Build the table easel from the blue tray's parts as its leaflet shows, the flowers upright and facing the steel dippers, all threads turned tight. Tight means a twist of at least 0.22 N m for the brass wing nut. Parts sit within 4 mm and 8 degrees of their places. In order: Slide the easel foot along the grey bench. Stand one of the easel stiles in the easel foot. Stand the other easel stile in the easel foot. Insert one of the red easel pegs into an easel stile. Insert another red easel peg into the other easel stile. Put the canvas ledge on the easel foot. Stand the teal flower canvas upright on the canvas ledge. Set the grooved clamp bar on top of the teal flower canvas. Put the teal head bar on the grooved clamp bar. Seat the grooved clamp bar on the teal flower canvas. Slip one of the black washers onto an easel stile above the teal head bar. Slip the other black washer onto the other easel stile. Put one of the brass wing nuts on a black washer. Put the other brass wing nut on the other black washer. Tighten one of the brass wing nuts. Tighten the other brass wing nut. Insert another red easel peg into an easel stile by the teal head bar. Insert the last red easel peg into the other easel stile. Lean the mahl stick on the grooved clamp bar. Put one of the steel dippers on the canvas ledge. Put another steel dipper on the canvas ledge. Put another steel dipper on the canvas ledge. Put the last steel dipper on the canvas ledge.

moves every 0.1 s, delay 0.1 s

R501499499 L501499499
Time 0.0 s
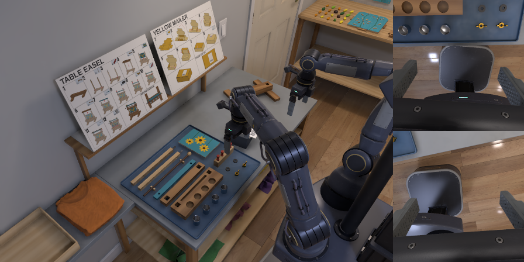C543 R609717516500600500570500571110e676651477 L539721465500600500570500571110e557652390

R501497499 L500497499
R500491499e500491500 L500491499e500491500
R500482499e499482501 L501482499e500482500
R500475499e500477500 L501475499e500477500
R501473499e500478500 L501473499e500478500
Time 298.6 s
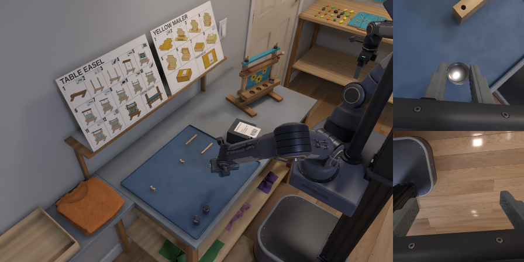C543 R706722590500600500562500578110e714633519 L528763475499590543599496511028e564653412

L518483551498499498500
L519484551498499499500
L519484550498499499500
L520485551499498499500
L519485552500497500500
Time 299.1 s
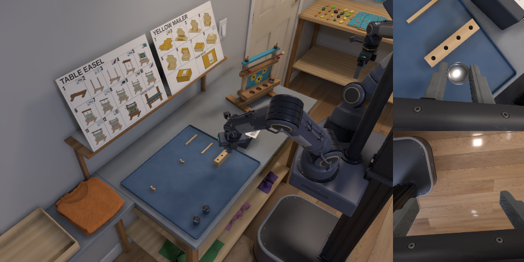C543 R706722590500600500562500578110e714633519 L538755502501592540599494513028e562646431

L521486552500497501500
L522487552500497501500
L522488552500497501500e501495538
L521489551501496501500
L523490551501495501500
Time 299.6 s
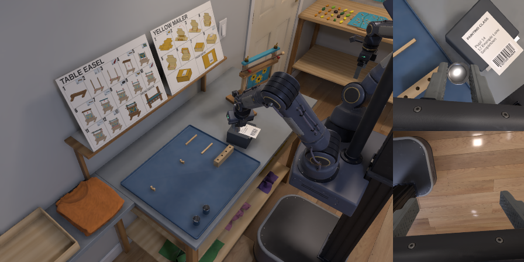C543 R706722590500600500562500578110e714634519 L549749529497592539598495519028e563642451

L524491552502495502500
L525492551502495502500
L525494550503494502500
L526496550503493503500
L526497550503493503500
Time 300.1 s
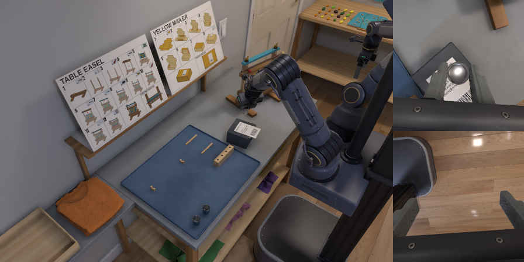C543 R706722591500600500562500578110e714634518 L562745556490590542596497528028e572640475

L526499550503493503500
L526500550503493503500
L527502549503493502500
L528503549503492502500
L527504549503492502500e531519540
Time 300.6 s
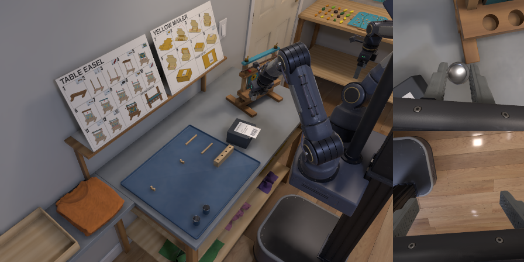C543 R706722591500600500562500578110e714634518 L576746582481588543591500540028e589645499

L527504548503492502500e529522538
L527506547503492501500e528526537
L527507547502492501500e528531536
L526509546502493501500e526536534
L524508543502493501500e523539531
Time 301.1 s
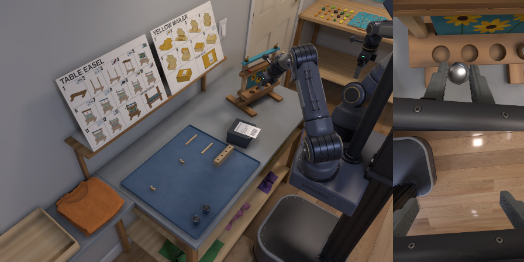C543 R706722591500600500562500578110e714634518 L591749608472586543584501554028e603660518

L518508535501493500500e519537526
L512507525501494500500e514531519
L506504513
hold
hold
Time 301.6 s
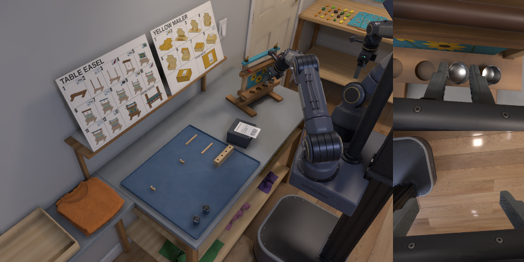C543 R706722591500600500562500578110e714634518 L598753622468585541579500561028e610672526

hold
hold
hold
L499498498
L499498497
hold
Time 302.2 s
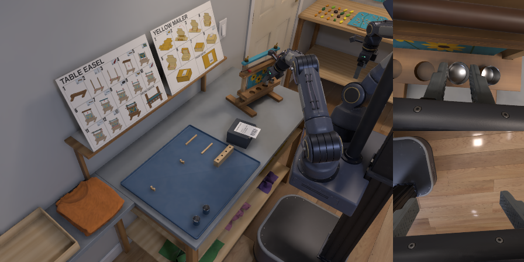C543 R706722591500600500562500578110e714634518 L598753622468585542579500561028e609672525

hold
hold
L500505499
L500510499501500501500
L500511499
L501508499
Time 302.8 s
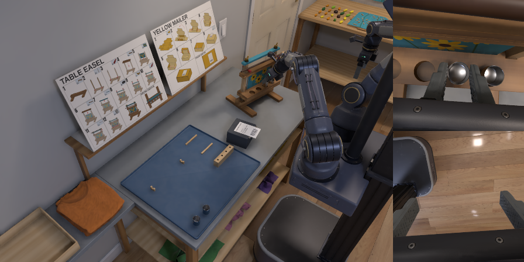C543 R706722591500600500562500578110e714634518 L597756622467584542579500561028e610673526

L500508498
L499508499
hold
hold
hold
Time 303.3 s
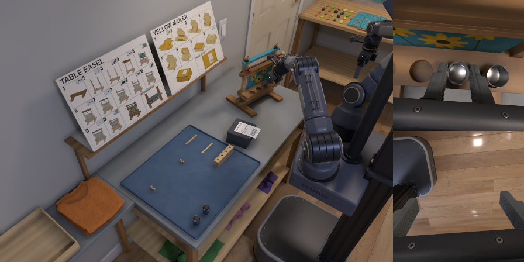C543 R706722591500600500562500578110e714634518 L597759622467584542579500561028e610675527

L500499498500500500510
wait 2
L500499499
L501498498
L504490494
L506482490501500500503
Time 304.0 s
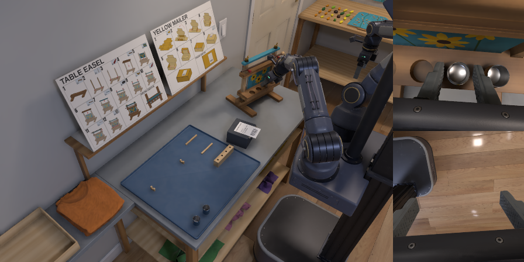C543 R706722591500600500562500578110e714634518 L597759622467585542579500561038e611673526

L501481485500501500500
L493486480499503500500
L481488471499506499500
L473488462499508498500
L468488455498509497500
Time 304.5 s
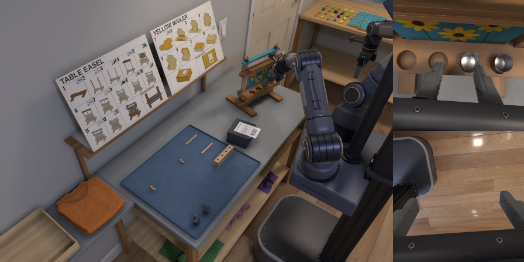C543 R706722591500600500562500578110e714634518 L593751611470585544583500556041e604659517

L469489453497509497500
L469491453497508497500
L470492452497508498500
L471494450497508498500
L473495451498507497500
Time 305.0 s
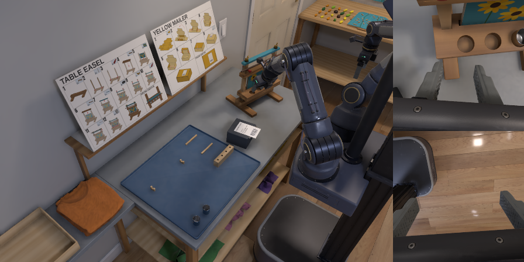C543 R706722591500600500562500578110e714634518 L577746587481588544590498543041e586646498

L474497451498507497500
L475498449497506497500
L476499449498506498500
L476500448498506498500
L477502448498505498500
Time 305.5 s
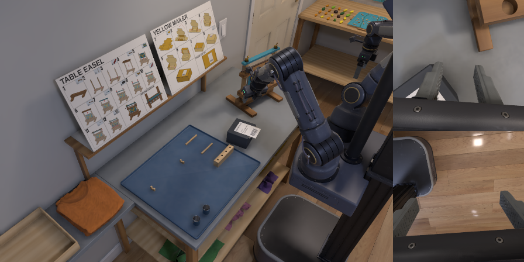C543 R706722591500600500562500578110e714634519 L563745561490590542595496531041e571641475

L477503448498504498500
L478504448499504498500e483502453
L479505448499504499500e486504453
L479506448499504499500e491504455
L480507448500504499500
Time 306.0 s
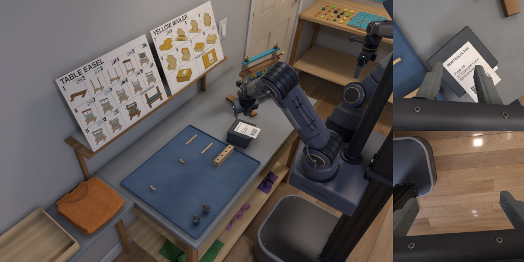C543 R706722590500600500562500578110e714634519 L551748534496591541597494524041e563642450

L480508448500503499500
L480509448500503500500
L480509448500503500500
L481510448500502500500
L480510447500502501500
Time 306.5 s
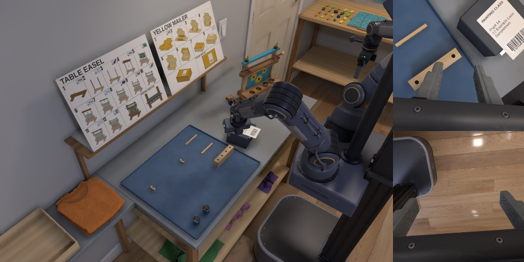C543 R706722590500600500562500578110e714634519 L540752507499591541598493518041e563645429

L480511447501502501500
L480511448501502501500
L479512447501502501500
L480512449501502501500
L480512449502501502500
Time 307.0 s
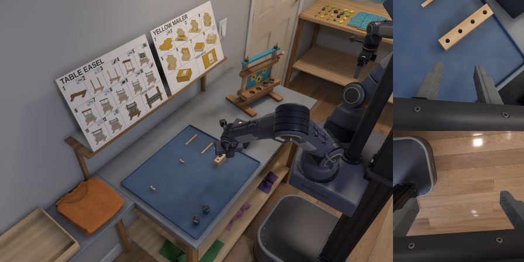C543 R706722590500600500562500578110e714634519 L529758480499590543599494514041e567651412

L480512450502501502500e506518468
L479513449502501502500e506521469
L479514449502501502500e506522471
L479514450502501503500e505523474
L479514453502501503500e504524476
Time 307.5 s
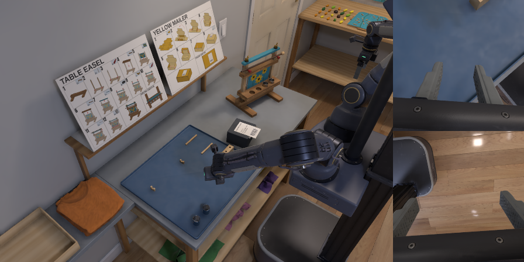C543 R706722590500600500562500578110e714633519 L518765454497588547599497512041e570661396

L480514456502501502500e503525478
L484513464501500502500
L489510474501500502500
L495505488
L498501496
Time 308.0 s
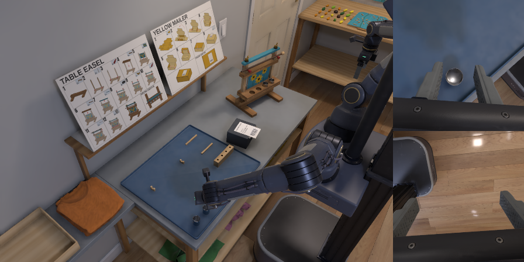C543 R706722590500600500562500578110e714634519 L509771435494587550599500511041e571671388

hold
hold
hold
hold
L501500502
L501500503
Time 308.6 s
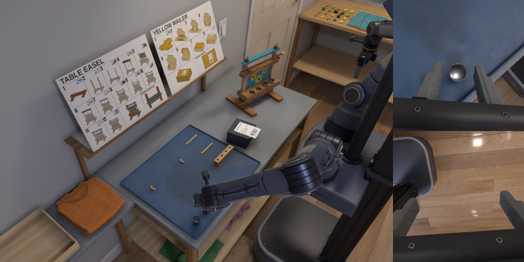C543 R706722590500600500562500578110e714634519 L509771435494587549599500511041e570671388

hold
hold
hold
L501511499
L501523499
L501528499
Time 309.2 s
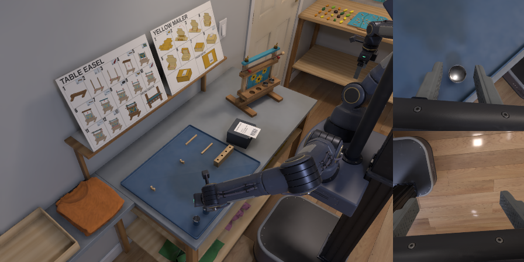C543 R706722590500600500562500578110e714634519 L509775435494587549599500511041e569674388

L500523500
L501514500
hold
hold
L500499500500500500460
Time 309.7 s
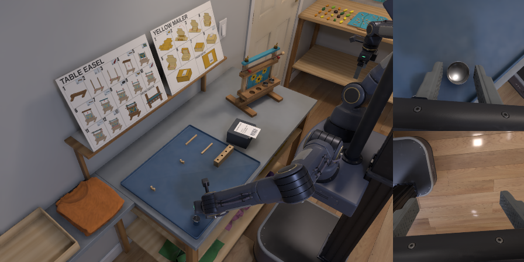C543 R706722590500600500562500578110e714634519 L509783435494587550599500511041e567679387

L500499500500500500460
L500499501500500500460
hold
L501499500500500500471
L501499500
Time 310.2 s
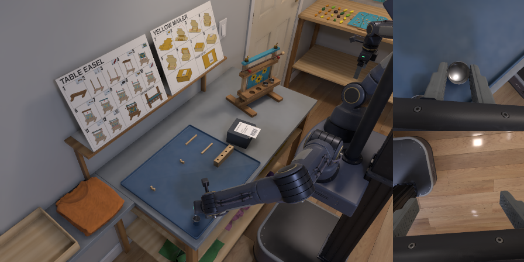C543 R706722590500600500562500578110e714634519 L509783435494587550599500511028e567679387

hold
hold
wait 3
L500486500
L501474501
L502474504499500500500
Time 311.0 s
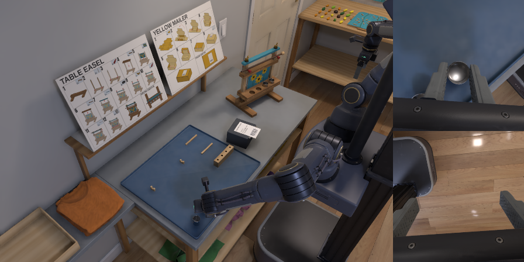C543 R706722590500600500562500578110e714634519 L509778435494587549599500511028e568675388

L505481510499500499500
L510485523498501499500
L515485536497502498500
L519484546496502498500
L520484550496501498500
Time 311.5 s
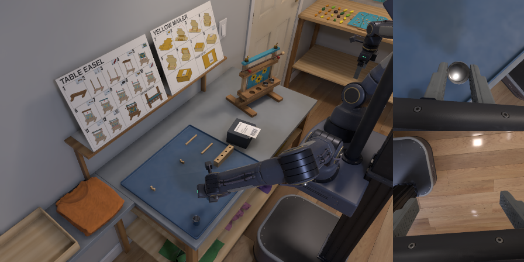C543 R706722590500600500562500578110e714634519 L515769449497589546600498509028e568664396

L521484551497501498500
L520485550497500498500
L520485552497500498500
L519485551497500498500
L519485552498500498500
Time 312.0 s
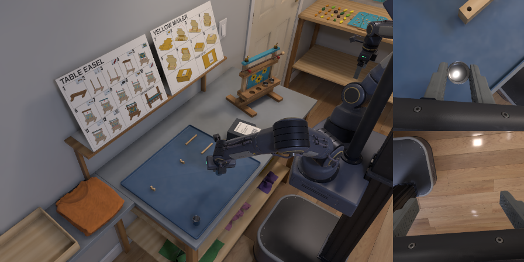C543 R706722590500600500562500578110e714634518 L526761476500592540599496509028e564652412

L519486551498499499500
L519487553498498499500
L518487552498498499500e492492532
L518487553499497499500e492494532
L518488552500496500500
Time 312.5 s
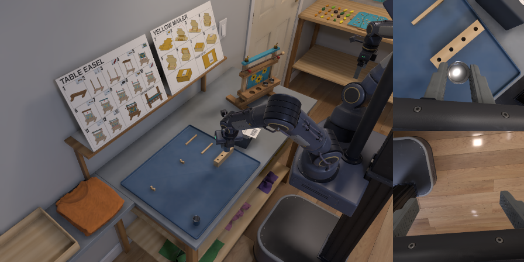C543 R706722590500600500562500578110e714633519 L535755503501593536599494513028e560647430

L519489554501496500500
L519490554501495500500
L519492553501495500500
L519492551501494501500
L519494546502494501500
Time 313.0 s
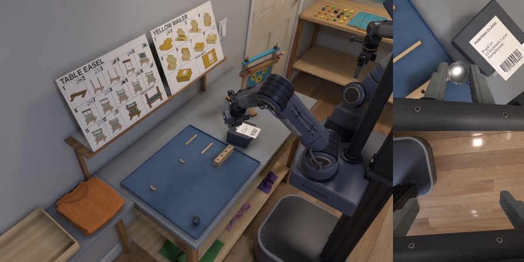C543 R706722590500600500562500578110e714633519 L545750531497593537598494521028e560645451

L517495541502495502500
L513496532502496501500
L512497530502496501500
L516498536502494502500
L521498545502493502500e518500543
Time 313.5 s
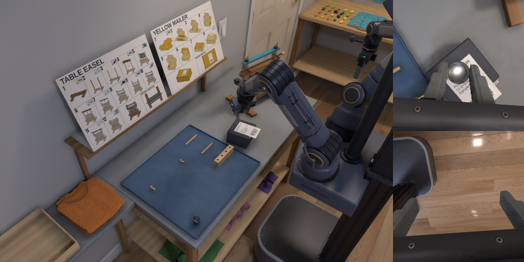C543 R706722590500600500562500578110e714633519 L553749550491591540595496530028e565643469

L524498550503492502500e522501546
L524499550503492502500e527503546
L526499550503492503500e532504547
L527500550503492503500e533508545
L526501548503492503500e533510543
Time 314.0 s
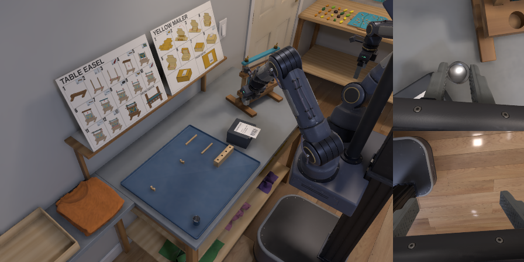C543 R706722591500600500562500578110e714634518 L566749577482589542590498543028e579646493

L527502549503492503500e534514541
L528502548503492503500
L528503546503493502500
L528504546503493502500
L526504544502493502500
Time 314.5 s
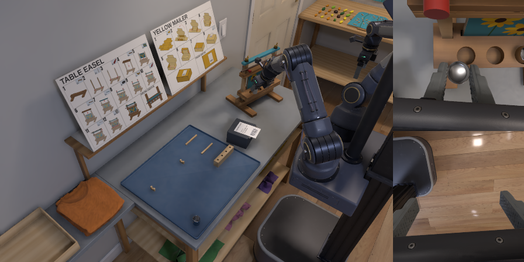C543 R706722591500600500562500578110e714633518 L581751603472586542583499556028e596656513

L520504534502494502500
L513504524502496501500
L506503512
hold
L500499499500500500500
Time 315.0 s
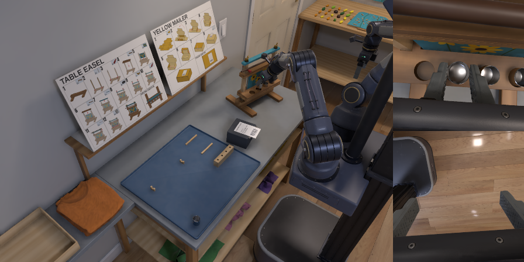C543 R706722591500600500562500578110e714634518 L588753614468585542579500561028e603665521

L500499498
hold
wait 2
L499499498
L499499497
hold
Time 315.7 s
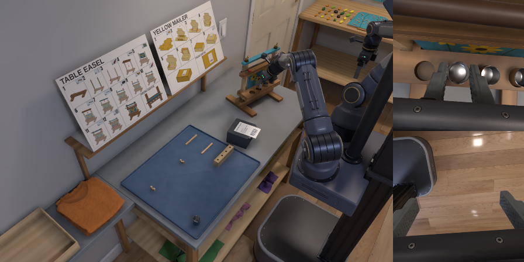C543 R706722591500600500562500578110e714633518 L587753614468585542579500561028e603664521

hold
hold
L500504499501500501500
L500510499
L500511499501500501500
L499509500
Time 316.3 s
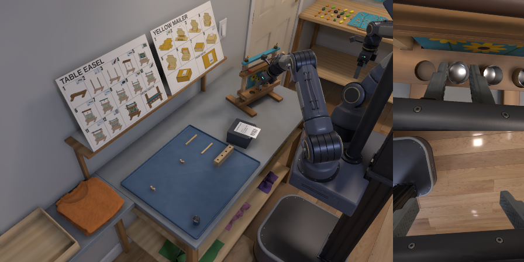C543 R706722591500600500562500578110e714633518 L587756614467584542579500561028e604666522

L499508500
L500507499
L500504499
hold
hold
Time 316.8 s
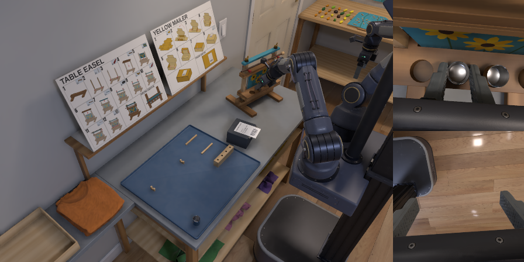C543 R706722591500600500562500578110e714633518 L587759614467584543579500561028e605667523

L500499499500500500511
hold
hold
hold
hold
hold
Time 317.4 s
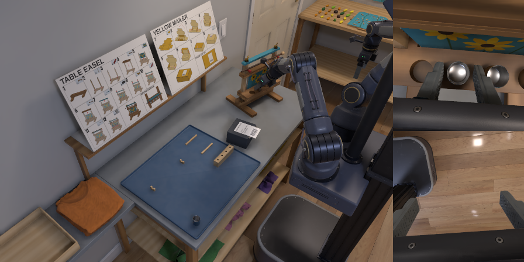C543 R706722591500600500562500578110e714633518 L587759614467584543579500561039e605668523

L502494496
L506486491
L505481486500501500500
L498482482500502500503
L486485475499504500500
L476485465499506500500
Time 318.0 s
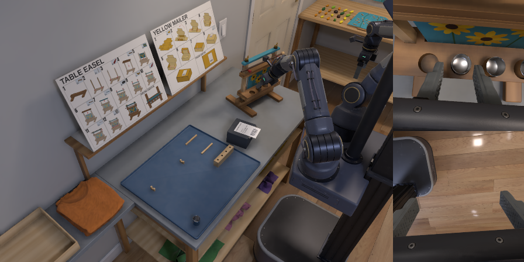C543 R706722591500600500562500578110e714633518 L587752608468584543581500559039e603658516

L471484457498507499500e470471467
L470485454498507499500e468473463
L469487453498507499500e469477462
L469488453498507500500e470480460
L470489453498507499500
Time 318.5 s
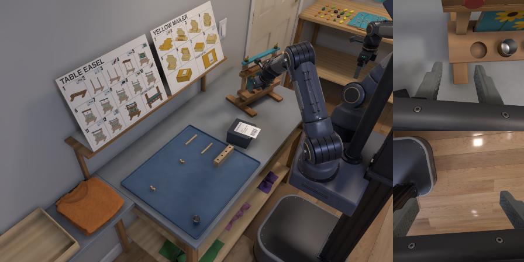C543 R706722591500600500562500578110e714634519 L571745586474586545588501548042e588644497

L471491452498506499500
L471493451498506499500
L472495451498506499500
L472496450498505499500
L476498454498505498500
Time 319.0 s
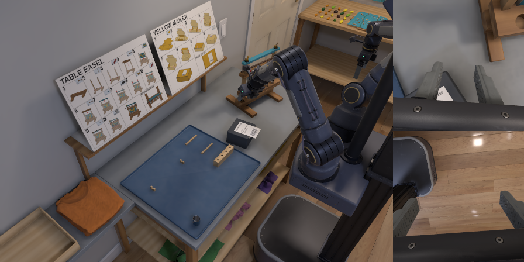C543 R706722591500600500562500578110e714634519 L556741561480587545593501538042e574639474

L479499459499504498500
L484500469499503499500
L486501470499503499500
L483503462499503499500
L479504453499504499500
